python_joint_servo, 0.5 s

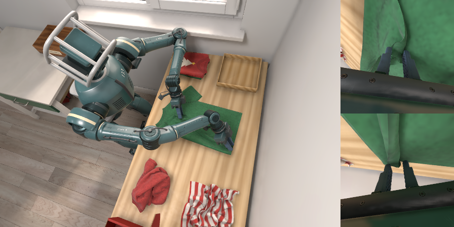R joints 88 -5 -110 43 -119 68 -124, 695 -45 30, 59 -29 -75, 3 94 -34, 24. L joints 73 48 -87 129 -120 57 -81, 390 48 30, 29 -50 -82, -14 82 -55, 24. Torso joints 276. Base. Camera 634 -365 1045, -27 36 -89, 93 34 -14
right.servo_j([1.543, -0.089, -1.919, 0.749, -2.085, 1.183, -2.167])
right.gripper.move(0.024)
left.servo_j([1.276, 0.833, -1.522, 2.253, -2.087, 1.000, -1.419])
left.gripper.move(0.024)
torso.move(0.276)
base.move(0.000, 0.000, 0.000)

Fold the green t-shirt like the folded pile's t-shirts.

right.servo_j([1.602, -0.060, -1.855, 0.776, -2.011, 1.223, -2.211])
right.gripper.move(0.029)
left.servo_j([1.437, 0.716, -1.506, 2.198, -1.935, 1.246, -1.451])
left.gripper.move(0.029)
